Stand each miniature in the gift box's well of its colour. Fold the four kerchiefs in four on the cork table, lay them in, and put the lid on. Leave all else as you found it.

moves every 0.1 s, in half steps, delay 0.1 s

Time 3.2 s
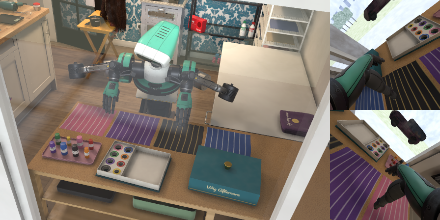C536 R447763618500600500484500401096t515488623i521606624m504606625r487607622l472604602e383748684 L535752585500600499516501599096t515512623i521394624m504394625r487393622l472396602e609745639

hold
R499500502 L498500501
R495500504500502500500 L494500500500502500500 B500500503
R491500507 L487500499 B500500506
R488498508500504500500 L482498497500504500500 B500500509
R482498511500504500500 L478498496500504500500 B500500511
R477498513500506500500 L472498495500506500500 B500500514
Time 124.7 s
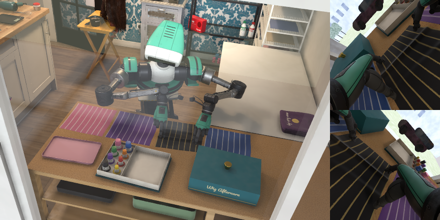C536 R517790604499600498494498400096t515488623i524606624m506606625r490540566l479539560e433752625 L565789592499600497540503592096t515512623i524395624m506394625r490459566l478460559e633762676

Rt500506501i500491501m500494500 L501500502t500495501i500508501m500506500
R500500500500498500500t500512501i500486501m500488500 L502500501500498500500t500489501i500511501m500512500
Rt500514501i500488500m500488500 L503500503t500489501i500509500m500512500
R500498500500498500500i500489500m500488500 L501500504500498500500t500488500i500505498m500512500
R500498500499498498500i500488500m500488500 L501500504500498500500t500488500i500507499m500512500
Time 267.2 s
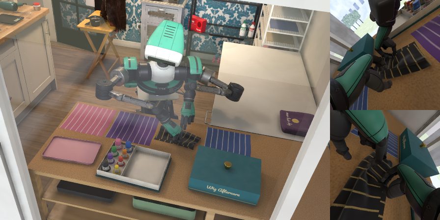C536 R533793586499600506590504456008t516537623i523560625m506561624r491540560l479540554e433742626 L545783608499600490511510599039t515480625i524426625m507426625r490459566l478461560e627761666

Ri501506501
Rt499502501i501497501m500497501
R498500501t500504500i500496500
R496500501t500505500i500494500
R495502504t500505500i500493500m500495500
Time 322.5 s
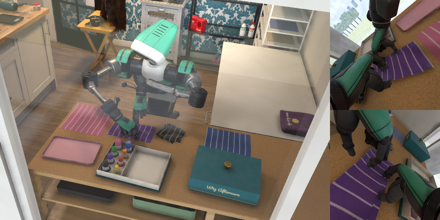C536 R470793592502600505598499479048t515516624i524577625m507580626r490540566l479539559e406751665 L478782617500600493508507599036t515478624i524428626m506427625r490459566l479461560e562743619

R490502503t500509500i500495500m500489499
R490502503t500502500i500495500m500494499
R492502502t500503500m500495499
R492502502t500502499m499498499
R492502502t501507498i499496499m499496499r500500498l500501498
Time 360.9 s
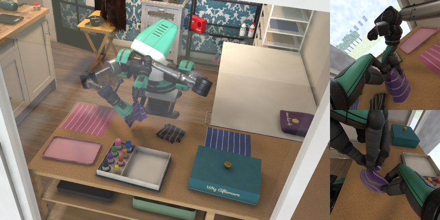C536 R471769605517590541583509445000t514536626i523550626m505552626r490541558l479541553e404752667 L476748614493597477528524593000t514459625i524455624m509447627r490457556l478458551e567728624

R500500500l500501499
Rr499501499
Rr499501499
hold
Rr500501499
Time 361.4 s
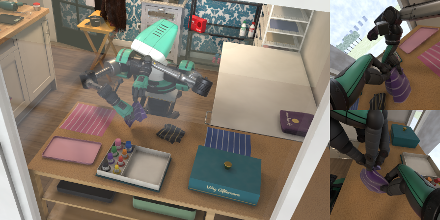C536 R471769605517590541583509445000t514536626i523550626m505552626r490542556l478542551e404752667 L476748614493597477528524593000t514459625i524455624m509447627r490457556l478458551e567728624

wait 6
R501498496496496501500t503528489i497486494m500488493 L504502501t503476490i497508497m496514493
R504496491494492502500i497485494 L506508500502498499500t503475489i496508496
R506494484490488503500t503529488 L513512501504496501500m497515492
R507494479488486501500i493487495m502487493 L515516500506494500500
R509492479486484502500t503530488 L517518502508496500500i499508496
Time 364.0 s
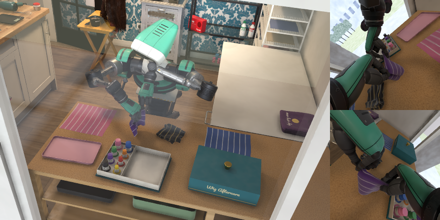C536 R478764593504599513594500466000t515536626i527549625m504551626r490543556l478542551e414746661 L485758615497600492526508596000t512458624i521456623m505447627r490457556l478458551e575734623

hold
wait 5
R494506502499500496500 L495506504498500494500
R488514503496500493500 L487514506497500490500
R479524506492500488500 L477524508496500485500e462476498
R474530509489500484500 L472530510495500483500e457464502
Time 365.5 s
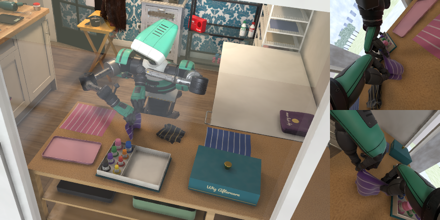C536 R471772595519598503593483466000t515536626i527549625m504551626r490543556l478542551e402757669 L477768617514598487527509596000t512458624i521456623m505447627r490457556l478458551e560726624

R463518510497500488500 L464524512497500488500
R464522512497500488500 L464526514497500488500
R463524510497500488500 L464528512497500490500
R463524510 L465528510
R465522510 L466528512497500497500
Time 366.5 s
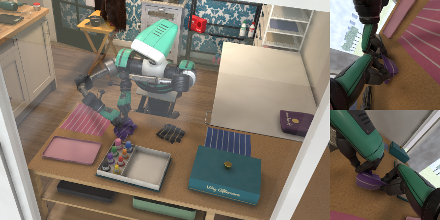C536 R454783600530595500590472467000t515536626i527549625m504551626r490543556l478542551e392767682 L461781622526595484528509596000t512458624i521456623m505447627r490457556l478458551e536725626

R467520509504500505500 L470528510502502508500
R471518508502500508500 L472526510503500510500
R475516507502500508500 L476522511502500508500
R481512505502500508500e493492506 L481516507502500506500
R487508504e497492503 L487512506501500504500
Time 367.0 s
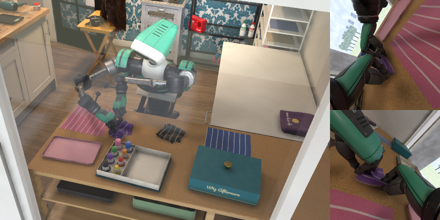C536 R447789602526597501591476466000t514536626i527549625m504551626r490543556l478542551e390768685 L453788624521597485528509596000t512458624i521456623m505447627r490457556l478458551e530728627

R492502502e498494501 L493508504
L497502503501500502500
R498500501
L501500502
hold
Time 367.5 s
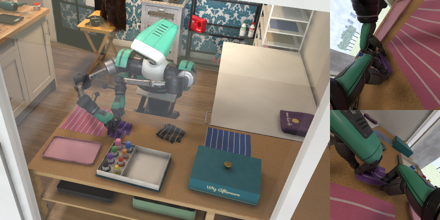C536 R445790602524597502592478466000t514536626i527549625m504551626r490543556l478542551e390767686 L451790625519597485528509596000t512458624i521456623m505447627r490457556l478458551e529729627

hold
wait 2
R499498498502498506500
R502496499501496512500t503524491i495492497m501492495r500500501l501499501
R506494498501494518500t501507496i498504500m502505498r500499504l500500503
R506492500503494524500t501491499i498517501m502517500r500498508l501498507
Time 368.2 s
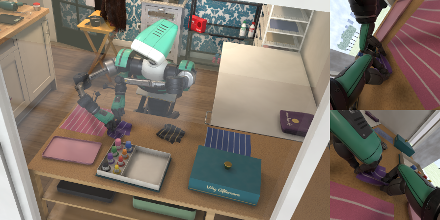C536 R445790602519598502593483468000t514536626i526550626m504551625r490543556l478541551e390766684 L451790625519597485528509596000t512458624i521456623m505447627r490457556l478458551e529730627

R508492498503494526500t501486499i498520500m502518500r500499505l501498507
R506494500503492526500t500484500i499518498m501515501
R508496500503492526500t500492500i499509499m500506501r500500502
R506496500501494527500t500498500m500501500
R506494500501494527500r500500502l500500501
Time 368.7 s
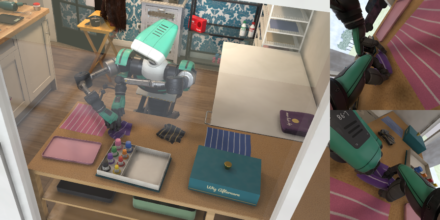C536 R446789602497600505596505473033t515523624i523571625m506571626r490541563l479539559e393761679 L451790625519597486528509596000t512458624i521456623m505447627r490457556l478458551e529730627

R507494502501494527500i500499500r500500502
R507496502502496522500
R507498502501496520500r500499501
R502498501502496516500
R502496499501498512500
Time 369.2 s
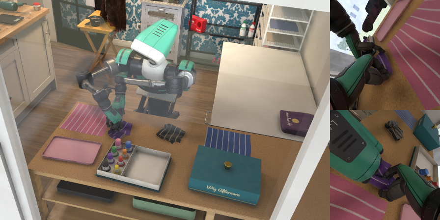C536 R446788602476597506594524478032t515523624i523570625m506570625r490540566l479539560e397757674 L451790625519597486528509596000t512458624i521456623m505447627r490457556l478458551e529730627

hold
hold
hold
hold
R501500502
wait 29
R502500499
R503504497e501494498
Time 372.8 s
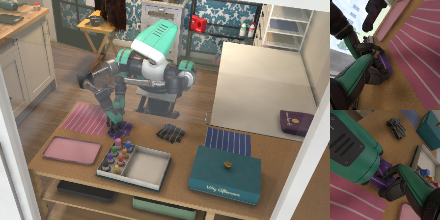C536 R446788602473596506593528478032t515523624i523570625m506570625r490540566l479539560e398756673 L451790625519597486528509596000t512458624i521456623m505447627r490457556l478458551e529730627

R507508494
R505506496
hold
hold
hold
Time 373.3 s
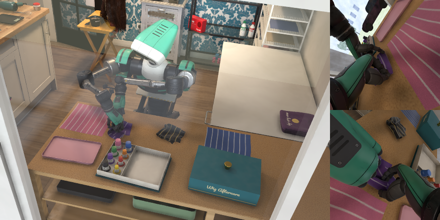C536 R447789602473596506593528478032t515523624i523570625m506570625r490540566l479539560e398755672 L451790625519597486528509596000t512458624i521456623m505447627r490457556l478458551e529730627

hold
R500504500
R500506500
R500506500
hold
hold
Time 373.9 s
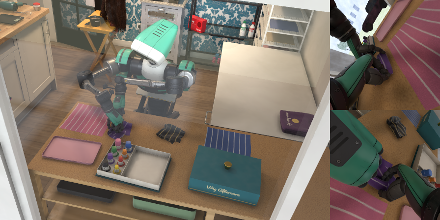C536 R447791602473596506593528478032t515523624i523570625m506570625r490540566l479539560e398756672 L451790625519597486528509596000t512458624i521456623m505447627r490457556l478458551e529730627

hold
hold
R500500500
hold
hold
R501500502
R501502502
hold
R500500500
hold
hold
Ri501501500
R500502500
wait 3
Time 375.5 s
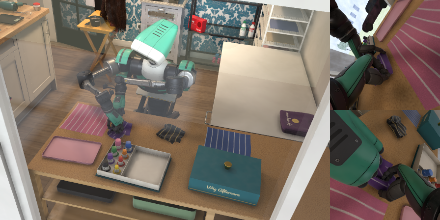C536 R447791601473596506594528478032t515523624i524570625m506570625r490540566l479539560e398756672 L451790625519597486528509596000t512458624i521456623m505447627r490457556l478458551e529730627

R504502501500496500500
R507502502500492500500
R513502503500488500500
R516502504500486500500
R518502503500486500500i500503501m500501501
R518502503500486500500
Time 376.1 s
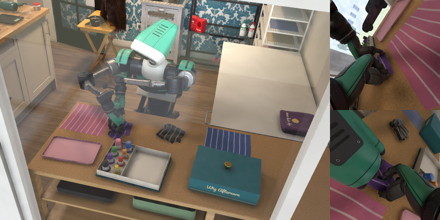C536 R449791602473596504595528484031t515523624i524568625m506569625r490540566l479539560e399756671 L451790625519597486528509596000t512458624i521456623m505447627r490457556l478458551e529730627

R518502505501486502500i500504501m500502501
R518502505501488502500
R518502505500490500500i501505501
R516502504500490500500
R512502505i501506501m500503501
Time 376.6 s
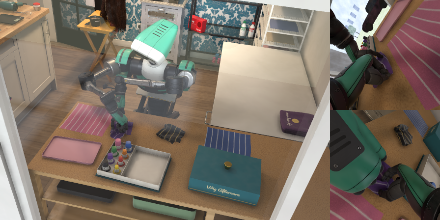C536 R453791602472596501596528494031t515523624i523568625m506569625r490540566l479539560e401756670 L451790625519597486528509596000t512458624i521456623m505447627r490457556l478458551e529730627

R509502504500494500500
Ri501506501
hold
Ri501506501
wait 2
R502494499
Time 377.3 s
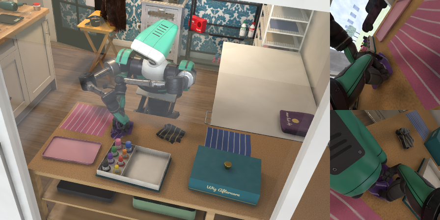C536 R455791603472596500596528498032t515523624i524570625m506570626r490540566l479539560e402757669 L451790625519597486528509596000t512458624i521456623m505447627r490457556l478458551e529730627

R501484498
R500472492m500501500
R496464487i499498499m500499499
R492470477496502499500i499496499
R488480470489504499500
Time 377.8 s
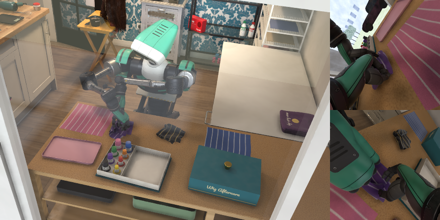C536 R454786601472596500596528498034t515523624i524573626m506571625r490540566l479539560e403755668 L451790625519597486528509596000t512458624i521456623m505447627r490457556l478458551e529730627

R484490465487506499500i500498500m500499500e500488500
R484494463487504499500
R483496461487504499500i500499500
R485496463487504497500
R486504464487504497500
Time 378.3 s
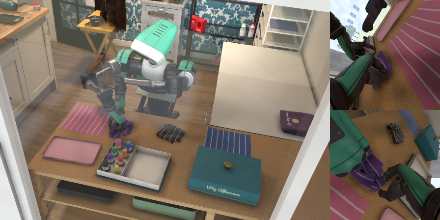C536 R450784591473596491596526492032t515523624i524571625m506570625r490540566l479539560e404752667 L451790625519597486528509596000t512458624i521456623m505447627r490457556l478458551e529730627

R488514470489504499500
R493524481494502500500
R496528493
R499524498498500501500
R500516500
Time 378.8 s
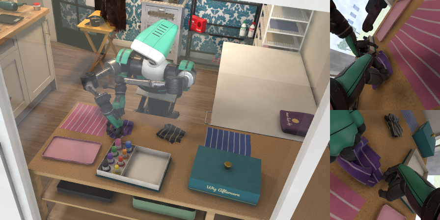C536 R448788586474596486596525488032t515523624i524570625m506570625r490540566l479539560e405755666 L451790625519597486528509596000t512458624i521456623m505447627r490457556l478458551e529730627

R501508502
hold
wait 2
R500504500
R500506500
R500506500
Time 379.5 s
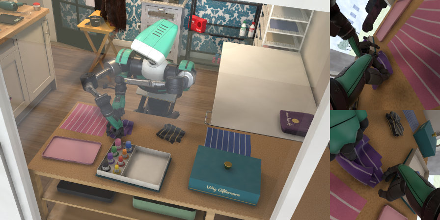C536 R448790586474595485596525488032t515523624i524570625m506570625r490540566l479539560e404756667 L451790625519597486528509596000t512458624i521456623m505447627r490457556l478458551e529730627

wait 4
R500500500
hold
hold
R504500501
R509500502
R513500503
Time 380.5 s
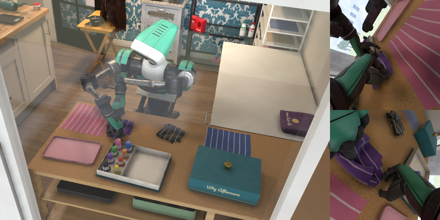C536 R448791586474595485596525488032t515523624i524570625m506570625r490540566l479539560e404756667 L451790625519597486528509596000t512458624i521456623m505447627r490457556l478458551e529730627

R515500502
R517500502
R517500502
R518500503i500502500
R518498503
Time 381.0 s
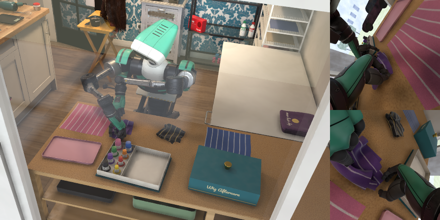C536 R452791586474595485596525488031t515523624i523569625m506570625r490540566l479539560e406757666 L451790625519597486528509596000t512458624i521456623m505447627r490457556l478458551e529730627

R518498503
R518498503i501502501
R516500504
R513500503i500500501
R509500502i500501500
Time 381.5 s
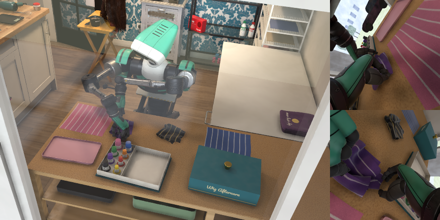C536 R456791587474595485596525488032t515523624i524570625m506570625r490540566l479539560e407757665 L451790625519597486528509596000t512458624i521456623m505447627r490457556l478458551e529730627

R507500502e500494500
hold
hold
Ri500502500
hold
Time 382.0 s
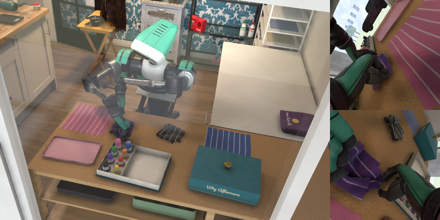C536 R457791587474595485596525488032t515523624i524570625m506570625r490540566l479539560e407756665 L451790625519597486528509596000t512458624i521456623m505447627r490457556l478458551e529730627

hold
R500492500 Lt505480491i499505497m500512493r500500501
R500484500 L500498500t504495497i502492502m501500497r500502503l501502502
R502474499 L500496500t503513500i504478503m500486499r500502505l500501504
R501470502i500499500 Lt502520501i503475502m499483499r500502508l500502505
R499468502 Lt501521501i501479500m499484500
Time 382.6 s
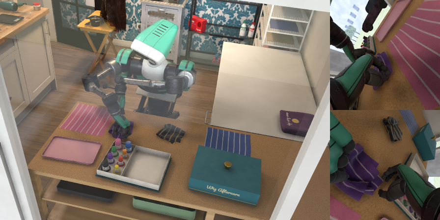C536 R458788587474595486596525488032t515523624i524571625m506570625r490540566l479539560e407755665 L451789625519597486528509596006t515463624i524443626m507439625r490459560l478460554e529729627

R497468503 Lt500511500i499490499m500493500r500500504l500500502
R493468504501504498500 L500498500t500503500r500500502l501500502
R489470505502510493500 L500496500
R482474509505518488500 L501488502l500500502
R478478510506522486500 L501480502l500500502
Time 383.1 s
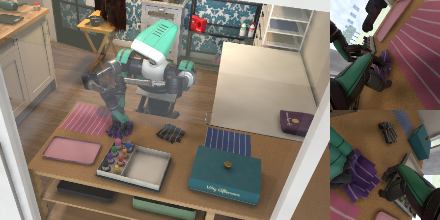C536 R456780588476596487596522484032t515523624i524570625m506570625r490540566l479539560e407752665 L451789625519597486528509596034t515478625i524429625m506429625r490460566l479461558e529729627

R476480511508524483500 L502468501
R477480513506522484500 L506462498501500502500
R475480513506522484500 L513460496504504507500
R475480513506522486500e473494524 L520462497506508515500
R478482510506520486500e477496521 L528466494509508518500
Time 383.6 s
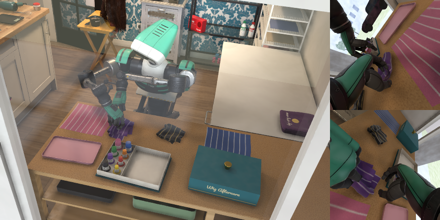C536 R450776592488599497594510466032t515523624i524570625m506570625r490540566l479539560e401753670 L453781625516598487529508595034t515478625i524429625m506429625r490460566l479461560e532727627

R482484509505518488500 L530468496509508518500
R486490508504514491500 L528470496511508516500e565498488
R489492505502510493500 L524474496508508514500
R495494504 L518480497505506511500
L514488498504504507500
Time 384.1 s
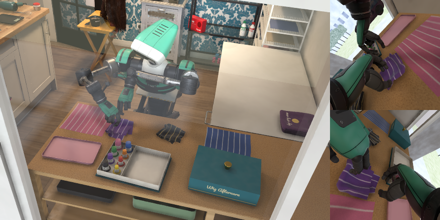C536 R447772593496600501589503455032t515523624i524570625m506570625r490540566l479539560e397752674 L459774624501600493535506594034t515478625i524429625m506429625r490460566l479461560e548726623

hold
hold
hold
B500500498
B500500490
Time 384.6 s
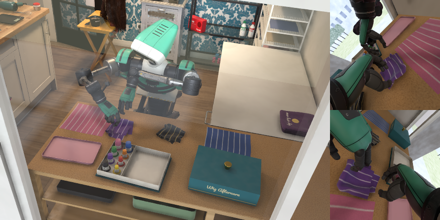C536 R446773594497600501589504455032t515523624i524570625m506570625r490540566l479539560e396752674 L460772623499600495536505593034t515478625i524429625m506429625r490460566l479461560e552727623

B500500476
B500500459
L499498502500500500500 B500500444
B500500433
B500500428
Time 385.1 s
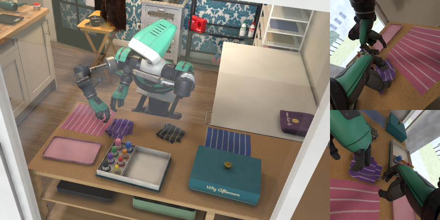C536 R429773603497600502583504444032t515523624i524570625m506570625r490540566l479539560e391752686 L446772631498600495547505588034t515478625i524429625m506429625r490460566l479461560e541727619

B500500429
B500500435
L502500499 B500500445
B500500460
B500500479
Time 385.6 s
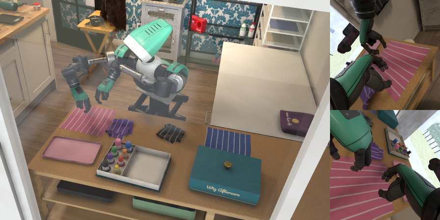C536 R402773624497600502568503427032t515523624i524570625m506570625r490540566l479539560e383752715 L425772647497600496565505576034t515478625i524429625m506429625r490460566l479461560e514727615

hold
hold
hold
hold
R493502504500508500500t500499500i500502500m500502500 L504502493500498500500t500501500i500499501m500499500
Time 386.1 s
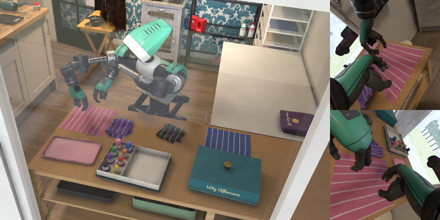C536 R400773626497600502567504426032t515523624i524570625m506570625r490540566l479539560e382753720 L423772649497600496567505574034t515478625i524429625m506429625r490460566l479461560e509727615

R485504506500516500500t500493500i500507500m500507500 L511506480502494499500t500506500i500493501m500493500
R475510509500524500500t500491500i500509500m500509500 L518510468502490499500t500508500i500493500m500492500
R469512509500530500500 L522512461501490498500
R465512510500534500500 L526512458501490498500
R466512512499534498500 L525512456503488497500i500499500
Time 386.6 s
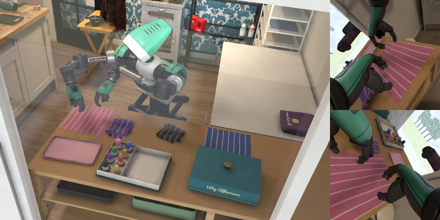C536 R395775628498600503552504415049t515515624i524579625m506579625r490540566l479539560e381753724 L427775642498600497562504578049t515485625i524422625m506421625r490460566l479461560e513729613

R468512511499534498500 L523512456504488499500
R470514510500536500500 L523514456503488497500e530506490
R472516510500536500500 L521516457503486497500
R475520509500534500500 L519518457503484497500
R478526510500534500500 L513522457504484499500
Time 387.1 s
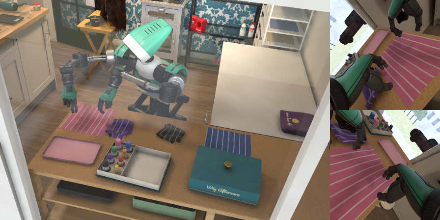C536 R387778630500600503524503403050t515514624i524579625m506579625r490540566l479539560e379754731 L433778631500600500553500585050t515486625i524421625m506421625r490460566l479461560e521731610

R482528509502534499500 L509526456504484499500
R486530508502534499500e496500522 L503530460504484499500
R490532507502532499500 L501534465504484499500
R493534506500522500500 L499536475504488499500
R497534505 L500534485e499510498
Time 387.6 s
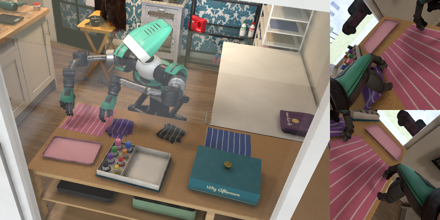C536 R383786632501600504496504400050t515514624i524579625m506579625r490540566l479539560e378755737 L434786622501600504541496591050t515486625i524421625m506421625r490460566l479461560e524736608

R499530502 L500528494
R501522502 L501520498
R500512500
L501504502
hold
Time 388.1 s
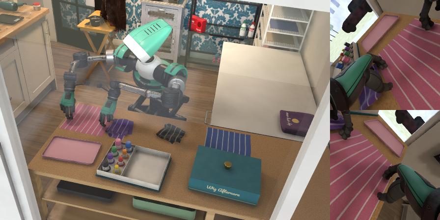C536 R382792633501600504494504400050t515514624i524579625m506579625r490540566l479539560e378758738 L434791620501600505540496592050t515486625i524421625m506421625r490460566l479461560e524738608

hold
L500498500
R500500500 L500500500
R500504500 L500504500
R501506502 L500506500
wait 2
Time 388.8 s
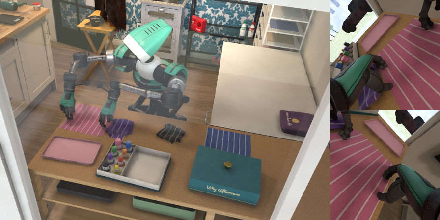C536 R382793633501600504494504400050t515514624i524579625m506579625r490540566l479539560e378758738 L434792620501600504540496592050t515486625i524421625m506421625r490460566l479461560e524739608

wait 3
R501500502t500507500i500495500m500495500 L501500504t500494500i500506500m500505500
R502500506t500512500i500489500m500489500 L502500506t500488500i500511500m500511500
R502500508t500513500i500488500m500488500 L502500508t500487500i500512500m500512500
R502500508t500506500i500493500 L502500508t500496500i500501500m500505500
R502500508t500504499i500498500m500498499l500500499 L502500508t500495498i500503499m500502499r500500499l500500499
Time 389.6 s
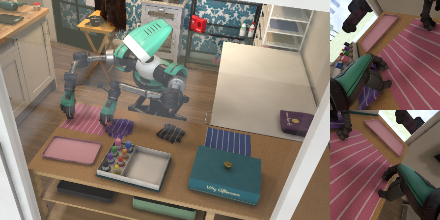C536 R383793633501600504494504400031t515524625i524570625m506572625r490540566l479539560e378758739 L434792621501600504540496592031t515476625i524431626m506429625r490460566l479461560e523739608

R502500508t499500500i500498500m500498500l500499500 L502500508t500499500i500503500m500503500r500499500l501500500
R502500508i500499500m500499500 L502500508t500499500i500501500m500501500
R502500508t500504499i500497499m500497499r500500499l500500499 L502500508t500495499i499502499m500503499r500500499l500500499
R502500508t500502500i500498500m500496500r500500501l501500500 L502500508t500499500i500502500m500502500r500501500l500501500
R502500506t501504499i500498500m500498500r500501500 L502500508t500499500i500501500m500501500
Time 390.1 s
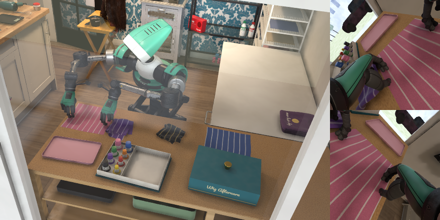C536 R383793635501600504494504400024t515528624i524566625m506568625r490540566l478539559e377758741 L434792623501600504540496592025t515472624i524433625m507431625r490459566l479461559e523739608

R501500504t500499501i500500501r500500501l500500501 Lt500496499i500502500m500502499r500500499l500500499
Rt500501500i500499500m500499500 Lt501489497i499505499m499506498r500500497l501500497
Rt500506499i499497499m500497499r500500498l500501498 Lt501489497i499505499
Rt500499500i500499500m500499500r500500499l501500500 Lr500500497l501499497
Li500502500m500502500r500500497l501500497
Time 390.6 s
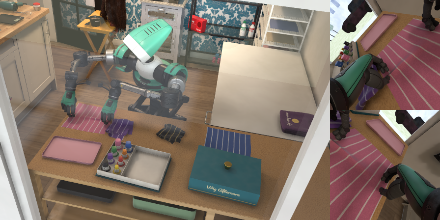C536 R383793636501600504494504400018t515531624i524565625m506565625r490540566l479539559e377758742 L435792624501600504540496592010t516463622i523439624m506437623r490460563l479461557e523739608

Rt500496501r500500501l500500501 Lt499511503i501496501m501498502r500500502l500500503
Ri500501500 Ll499499504
Lt499509503l499499504
Lr500500502l500500502
Lr500499502
